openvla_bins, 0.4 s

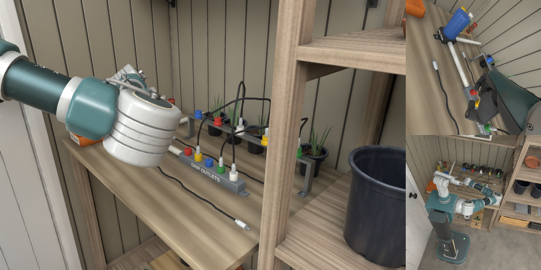R -121 9 891, 24 91 34, 30 -40 87, 14, tips 17 26 107, 17 68 108, 6 44 74, -10 40 66, -22 39 59. Base. Camera 480, -2 -91 -41

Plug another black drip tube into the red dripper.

89 126 164 153 161 196 39 128 128 128 128 128 128 128 128 128 128 128 128 128 128 128 128 128 128
